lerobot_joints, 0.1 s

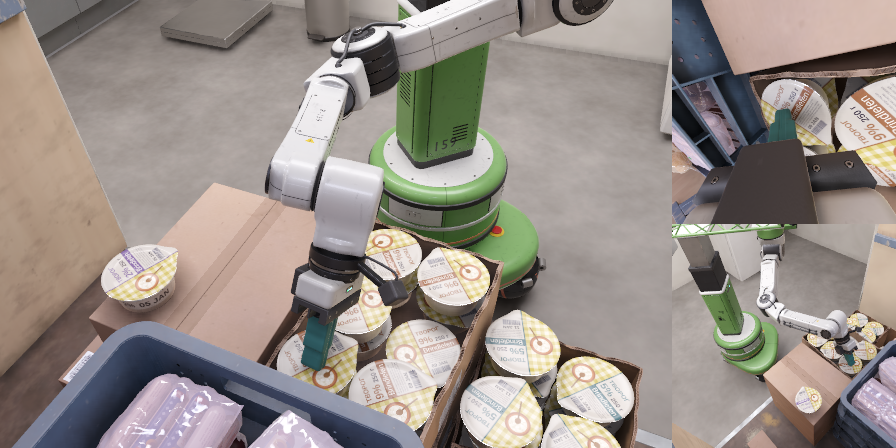R joints 97 79 -79 69 -115 67 -69, 698 -592 389, 33 -39 -86, -56 65 -51, 0. Torso joints 331. Camera 1113 -672 1036, -69 20 -70, 34 94 -6
{"j1.pos": 96.7, "j2.pos": 78.9, "j3.pos": -79.0, "j4.pos": 69.2, "j5.pos": -115.3, "j6.pos": 67.2, "j7.pos": -68.7, "grip.pos": 0, "t1.pos": 330.7}

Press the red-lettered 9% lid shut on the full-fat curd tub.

{"j1.pos": 96.3, "j2.pos": 77.8, "j3.pos": -79.8, "j4.pos": 68.1, "j5.pos": -115.8, "j6.pos": 66.3, "j7.pos": -69.1, "grip.pos": 0, "t1.pos": 329.9}
